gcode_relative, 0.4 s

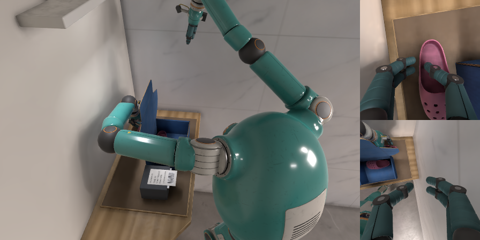R 538 31 497, 33 4 -94, 75 -61 24, 25, tips 0 -22 145, 12 21 146, -12 21 146. L 586 293 45, 31 -24 -92, -69 -72 -4, 17, tips 0 17 145, 12 -17 146, -12 -17 146. Base. Camera -372 525 901, 68 -33 -65, -44 -90 0

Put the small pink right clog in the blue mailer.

T1 G91 G1 X0.0 Y0.0 Z0.0 A0.0 B0.0 C0.0 S25.6
T2 G91 G1 X0.0 Y0.0 Z0.0 A0.0 B0.0 C0.0 S3.8
T2 M100 (thumb) 0.0 -6.1 0.0
T2 M100 (index) 0.0 4.7 0.0
T2 M100 (middle) 0.0 4.7 0.0
